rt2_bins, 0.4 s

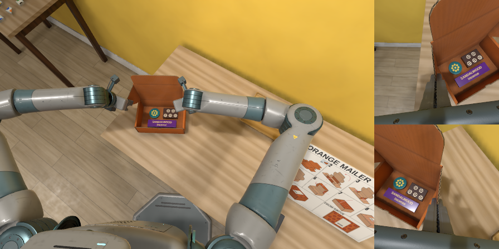R 629 -96 162, 40 15 -90, 36 -93 0, 2. L 626 175 161, 40 -14 -91, -35 -94 0, 3. Base. Camera 182 -162 1042, 37 6 -93, 7 -100 -4

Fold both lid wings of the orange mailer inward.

0 122 146 124 132 113 55 254 122 110 124 124 114 202 255 128 128 128
